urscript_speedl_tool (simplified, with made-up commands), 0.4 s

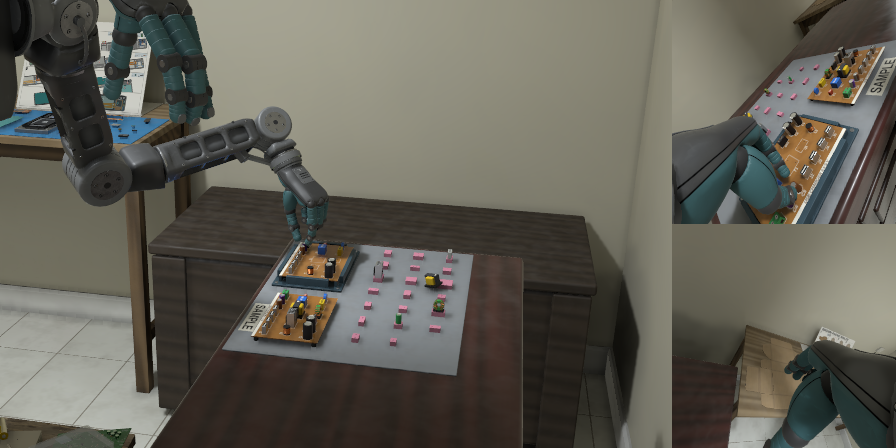R -159 175 814, 0 100 0, 78 0 -62, 96, tips 15 -12 123, 21 106 124, 4 106 125, -13 107 122. L -51 633 1676, -1 100 0, -76 0 64, 5, tips 15 -33 124, 15 -61 126, 7 -43 68, -10 -41 60. Base. Camera 682, 1 34 94, 100 -2 0

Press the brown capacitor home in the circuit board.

right: speedl(in_tool([0.000, 0.000, 0.000, 0.00, 0.00, 0.00]), a=5)
right: rq_move(0)
right: set_thumb([0.000, 0.000, 0.000])
right: set_index([0.000, 0.000, 0.000])
right: set_middle([0.000, 0.000, 0.000])
right: set_ring([0.000, 0.000, 0.000])
left: speedl(in_tool([0.001, 0.002, 0.005, 0.00, 0.01, -0.06]), a=5)
left: rq_move(254)
left: set_thumb([0.000, -0.021, 0.000])
left: set_index([0.003, 0.028, -0.002])
left: set_middle([0.000, 0.000, 0.007])
left: set_ring([0.000, 0.002, 0.013])
set_base([0.000, 0.000, 0.000])
